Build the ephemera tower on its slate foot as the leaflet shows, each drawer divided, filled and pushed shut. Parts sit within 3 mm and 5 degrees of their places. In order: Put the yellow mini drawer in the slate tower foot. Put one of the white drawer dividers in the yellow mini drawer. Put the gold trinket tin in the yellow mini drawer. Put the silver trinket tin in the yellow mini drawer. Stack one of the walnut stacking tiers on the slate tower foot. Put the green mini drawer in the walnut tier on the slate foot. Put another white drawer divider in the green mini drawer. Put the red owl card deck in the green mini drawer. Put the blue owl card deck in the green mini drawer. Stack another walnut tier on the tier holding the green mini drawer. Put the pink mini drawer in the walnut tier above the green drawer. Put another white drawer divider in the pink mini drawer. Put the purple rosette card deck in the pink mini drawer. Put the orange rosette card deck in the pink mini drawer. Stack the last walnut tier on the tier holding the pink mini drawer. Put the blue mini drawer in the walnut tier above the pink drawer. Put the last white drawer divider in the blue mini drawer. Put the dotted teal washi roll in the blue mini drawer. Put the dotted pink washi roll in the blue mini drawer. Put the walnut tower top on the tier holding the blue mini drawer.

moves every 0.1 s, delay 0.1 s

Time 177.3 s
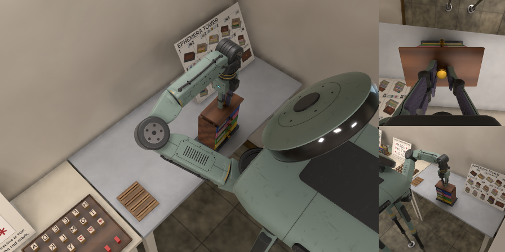C554 R534743456500600500438500422020e474703391

R496502503
R496501503
R496501503
R498501502
R499502501
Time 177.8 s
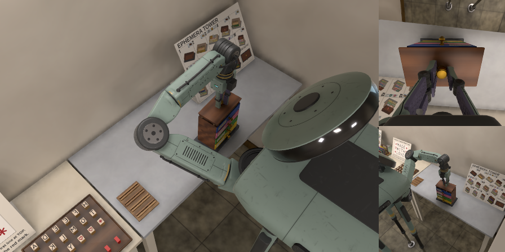C554 R532744457500600500437500422020e474704391

R500503500
R500505499
R500505500
R500504500
hold
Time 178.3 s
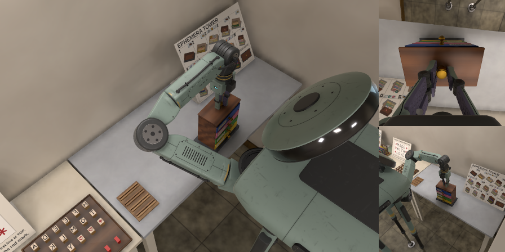C554 R532746457500600500438500422020e473705391

hold
R500500500
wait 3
R500500500500500500514
R500500500500500500513
hold
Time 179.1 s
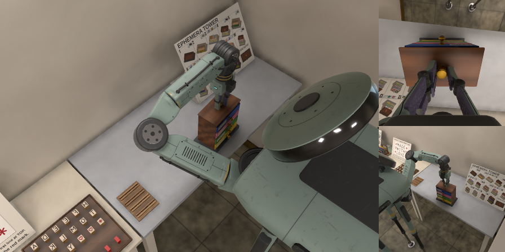C554 R532746457500600500438500422030e473705391

hold
hold
hold
R500497500
R500489500
R502482498500500500540
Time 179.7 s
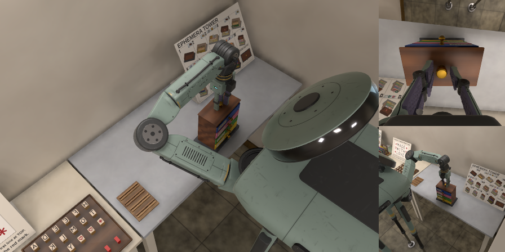C554 R532745457500600500438500422033e474704391

R508476493500500500540
R514473487500500500540e508483497
R520473481500500500540e509480496
R523475479500500500540e509482496
R523477479499500500540e508484498
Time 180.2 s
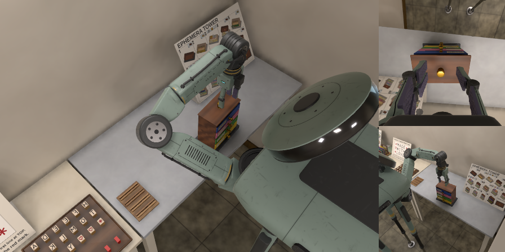C554 R539731450500600501438500422066e477696389

R521480481499500500540e507488501
R516485486499500500540e503498508
R509491492499500499536e499506512
R504496497e498506508
R501499499500500500500e499503503
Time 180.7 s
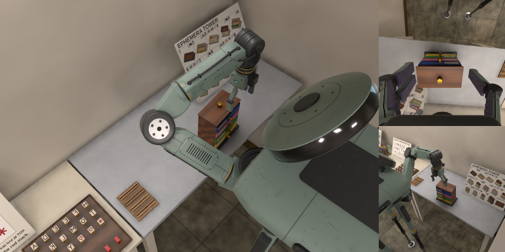C554 R546724444500600500438500422115e479695392

hold
hold
hold
hold
hold
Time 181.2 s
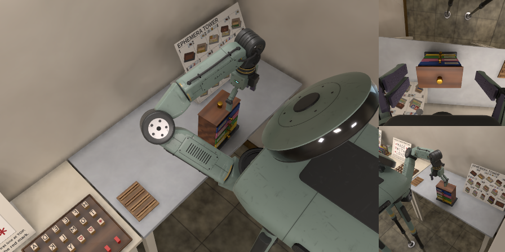C554 R546724444500600500437500422120e479695393

hold
hold
hold
hold
hold
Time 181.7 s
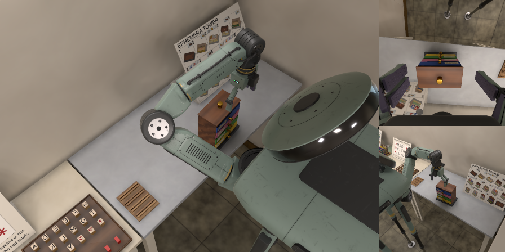C554 R546724444500600500437500422120e479695393

done
